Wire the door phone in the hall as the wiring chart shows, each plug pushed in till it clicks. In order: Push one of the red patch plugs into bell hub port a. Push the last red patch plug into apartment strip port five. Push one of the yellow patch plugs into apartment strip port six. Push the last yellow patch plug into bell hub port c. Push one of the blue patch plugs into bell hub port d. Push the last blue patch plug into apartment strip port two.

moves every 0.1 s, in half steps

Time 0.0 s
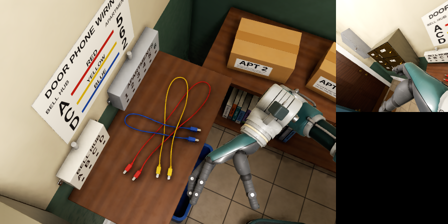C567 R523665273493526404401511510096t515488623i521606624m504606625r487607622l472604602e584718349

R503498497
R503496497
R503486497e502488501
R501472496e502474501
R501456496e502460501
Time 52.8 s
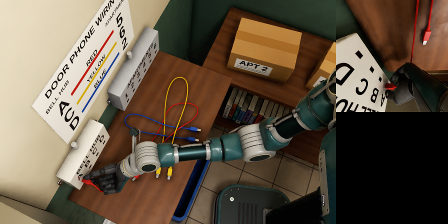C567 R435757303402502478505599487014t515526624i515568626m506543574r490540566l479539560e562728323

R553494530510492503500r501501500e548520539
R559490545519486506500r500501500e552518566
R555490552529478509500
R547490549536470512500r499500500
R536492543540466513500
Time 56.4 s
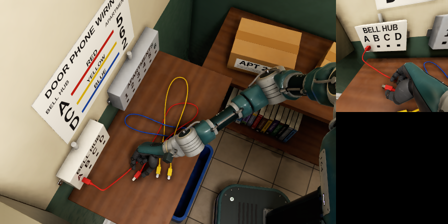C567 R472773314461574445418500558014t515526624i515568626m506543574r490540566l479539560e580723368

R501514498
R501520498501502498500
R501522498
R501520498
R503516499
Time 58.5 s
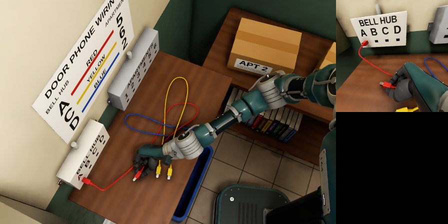C567 R472779314461575446419500559002t516533624i516556625m507544570r490540562l479540557e581725365

Rt500509497i501492497m500500497r500500497
Rm500500497r500501497l500500498
Rm500500497l500500498
R502492501m500500497r500501497l500500498
R504476508500502500500
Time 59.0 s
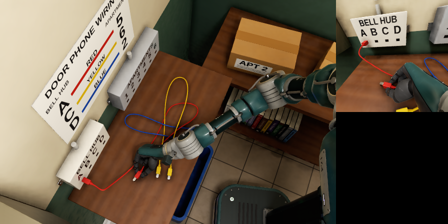C567 R472779315461575446419500559003t516532624i516557625m507544566r490541558l478540553e581725366

R507462523497504497500m500501497r500501498l500501498
R510456547492510493500e504470552
R514456568485516487500
R517460582479522480500
R518466586473528479500
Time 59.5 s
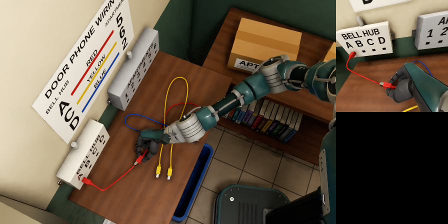C567 R474769328461573443427513567003t516533624i516557625m507545563r490542556l478541551e583718378

R521472585471530478500t501510498i502490497r499501500
R521476583471532478500t501509498i502491497e517460550
R522478581469534479500e519460546
R522480579468534481500e522462541
R525484578468534483500i501491497e528464537
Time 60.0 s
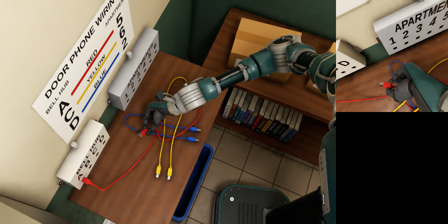C567 R479762350456564437454544577003t516533624i517557626m507545563r489543556l478541551e588708389

R526484576467536485500e529466533
R526486574466536489500e530466529
R525488571465536491500
R526488569465534493500
R526490568462534494500
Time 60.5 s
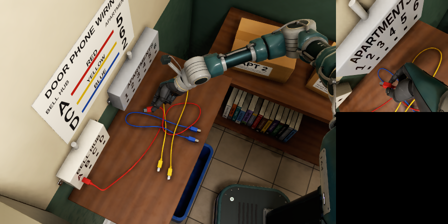C567 R484759369441549436484570569003t516533624i516557626m507545563r489543556l478541551e596700396

R527490566461534496500
R527494564461534498500
R528494562462532500500
R527496559461530502500
R526496557463528505500
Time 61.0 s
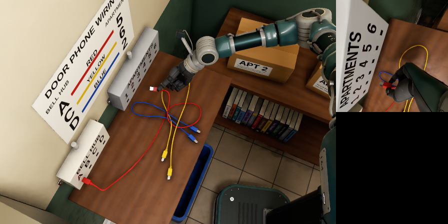C567 R490756386424529442502590543003t516533624i516557626m507545563r489543556l478541551e605694400

R524496556462526506500
R524498554460526506500
R520500553460524508500
R514502553463522509500t502512497i501489496
R505502550470516507500t502511497i501490497
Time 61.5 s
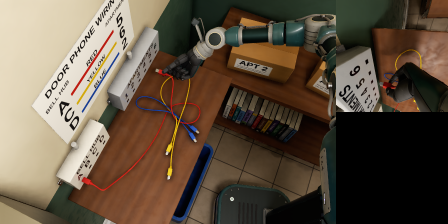C567 R495756402411506455502600510003t516533624i516557626m507545563r489543556l478541551e611698396

R493500542481510506500t503513496i502488496
R486500529491506503500t502510497i502490497r500501499
R487500513t501509498i501490497
R492498504
hold
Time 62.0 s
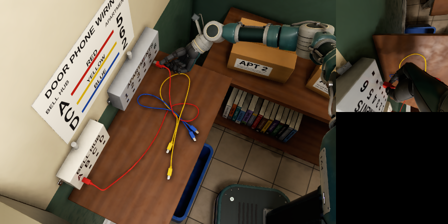C567 R492756409409500459500600500003t516533624i516557626m507545563r490543556l478541551e607702394

Rt501509497
hold
hold
hold
hold
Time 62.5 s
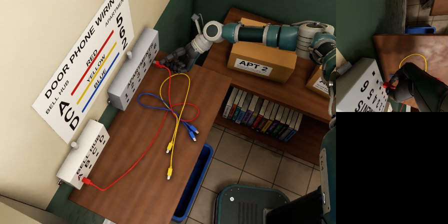C567 R492756409409500459500600500003t516533624i516557626m507545563r490543556l478541551e607702394

hold
hold
hold
hold
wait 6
R500500500506498496500
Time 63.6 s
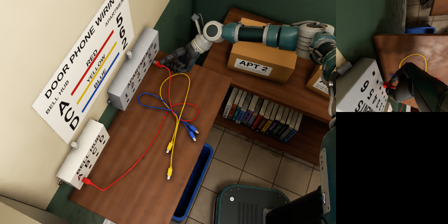C567 R492756409409501459500600500003t516533624i516557626m507545563r490543556l478541551e607702394

R495502503509496492500
R492500504
R491500503503500497500
R492498504
R491496503
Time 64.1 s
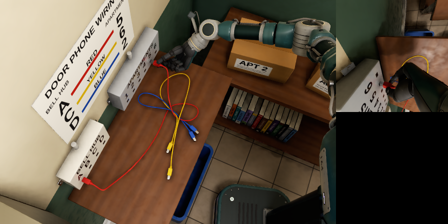C567 R490757411409506458504600505003t516533624i516557626m507545563r490543556l478541551e604700396

R491496501
R491494501
R491494503
R491496503t501510497i502487495
R491496501t502512496i503485494
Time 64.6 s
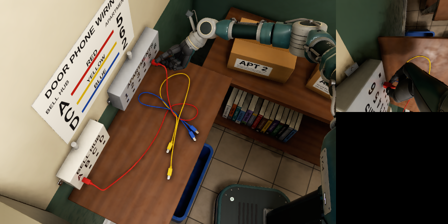C567 R488756412409506458504600505003t515533624i516557626m507545563r490543556l478541551e601701396

Rt502514496i503484494
Rt503516495i503482493
Rt503518494i503480492
Rt503519493i504479491
hold
hold
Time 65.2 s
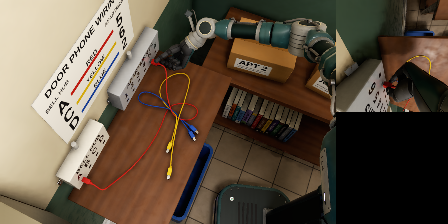C567 R488756412410506458505600505002t515534624i516557626m507545563r490543556l478541551e601701396

hold
R494496500t504523491i505475488
R492494499t504525490i505473487
R489494501
R487492502
R486492504499500497500
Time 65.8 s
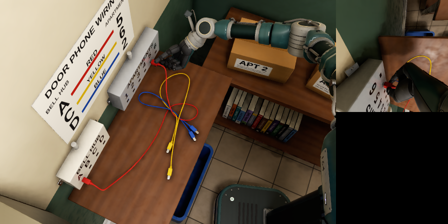C567 R487756412410506458505600504001t515534624i516557626m507545563r490543556l478541551e600701396

R484490505497500495500
R483492507500498500500
R481492506503496509500
R480492504504500512500
R480492504505508510500t507524490
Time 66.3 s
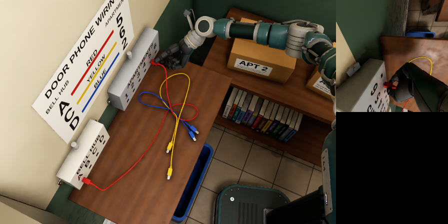C567 R487756412410505456503600505001t514535624i516557626m507545563r490543556l478541551e598702395

R480490504501512503500t504525490
R480490504499510497500
R482490505499502497500
R484490505500496500500
hold
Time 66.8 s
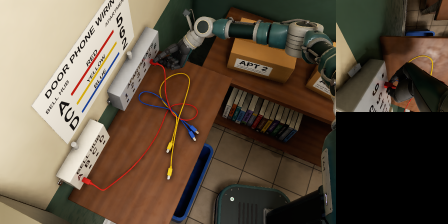C567 R486756412410507457505600504001t513535623i516557626m507545563r490543556l478541551e598701395

hold
hold
R482492503
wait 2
R489492501
R496494499
R501494496
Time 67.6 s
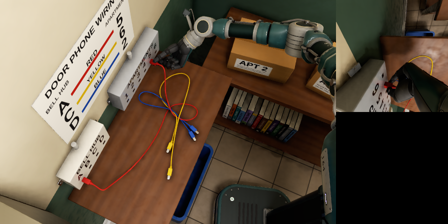C567 R486756412410507457505600504001t514535624i516557626m507545563r490543556l478541551e598701395

R504496495
R506496494
R506496494
Rt501522492i504476489
Rt501524491i504474488
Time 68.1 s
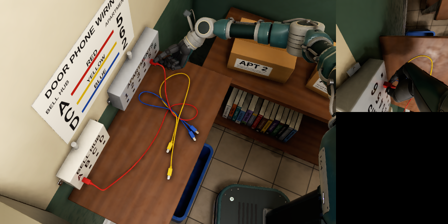C567 R486756412409506458505600504001t515535624i516557626m507545563r490543556l478541551e600701396

Rt501525490i504473487
hold
Rt501519493i503479491
Rt500506498i500492497
Rt499499500i497500500
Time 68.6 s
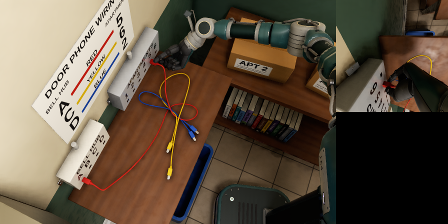C567 R487756412410506458505600504002t517534624i519559626m507545563r490543556l478541551e600701396

Rt498498500i495501500
Ri498501500
Rt499498500i499501499
Rt499495500i499506499m500500502r500499501l500499501
Rt499493500i499509498r500499502l501498503
